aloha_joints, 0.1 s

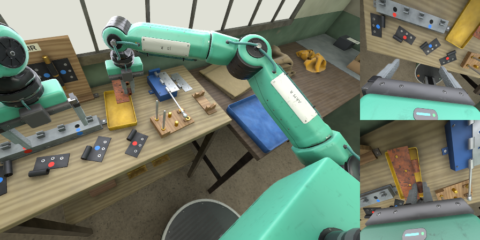R joints 111 -2 -106 53 -64 90 -114, 693 59 107, 0 -1 -100, -25 -97 1, 15. L joints 132 49 -111 98 117 -98 45, 555 296 196, 0 0 -100, 0 -100 0, 110. Torso joints 461. Base. Camera 240 216 552, 42 -43 -80, -58 -80 12
[2.296, 0.861, -1.944, 1.707, 2.046, -1.706, 0.790, 1.00, 1.939, -0.029, -1.855, 0.927, -1.112, 1.574, -1.990, 0.14, 0.461, 0.000, 0.000, 0.000]

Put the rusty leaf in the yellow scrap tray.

[2.296, 0.860, -1.943, 1.707, 2.046, -1.706, 0.792, 1.00, 1.909, -0.095, -1.853, 0.865, -1.115, 1.563, -1.956, 0.00, 0.461, 0.000, 0.000, 0.000]
